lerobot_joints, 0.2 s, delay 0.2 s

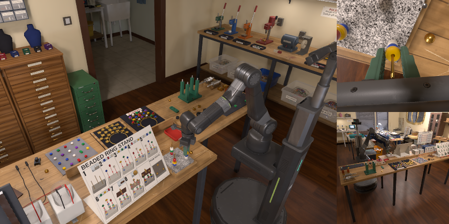R joints -76 37 83 0 61 53, 244 479 77, 0 0 -100, 40 -92 0, 24. Torso joints 407. Base. Camera -469 1263 1065, 61 -55 -56, -66 -75 1
{"j1.pos": -76.3, "j2.pos": 36.8, "j3.pos": 82.5, "j4.pos": -0.2, "j5.pos": 60.6, "j6.pos": 52.8, "grip.pos": 22, "t1.pos": 406.8, "forward.pos": 0.0, "left.pos": 0.0, "turn_left.pos": 0.0}

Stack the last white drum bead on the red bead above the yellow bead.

{"j1.pos": -76.3, "j2.pos": 36.7, "j3.pos": 82.2, "j4.pos": -0.2, "j5.pos": 61.0, "j6.pos": 52.8, "grip.pos": 36, "t1.pos": 406.8, "forward.pos": 0.0, "left.pos": 0.0, "turn_left.pos": 0.0}
